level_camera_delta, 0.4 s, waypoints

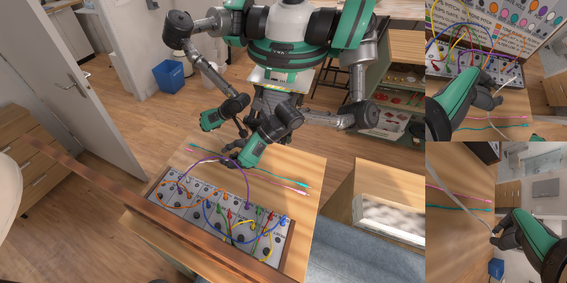R -60 569 595, -13 83 55, -95 5 -30, 1, tips 14 33 125, 17 53 126, 7 45 65, -10 42 58, -22 41 53. L -4 474 374, -72 56 41, 26 -34 91, 7, tips 15 -31 124, 15 -62 125, 7 -44 75, -10 -40 66, -21 -39 59. Base. Camera 635, -6 73 68, 100 8 0

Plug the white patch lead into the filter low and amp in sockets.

R468462435458495462499t503512497i501497498m500500500r500500500l500500500 L500500500500500500501t500500501i500500500l499500500 B500500500
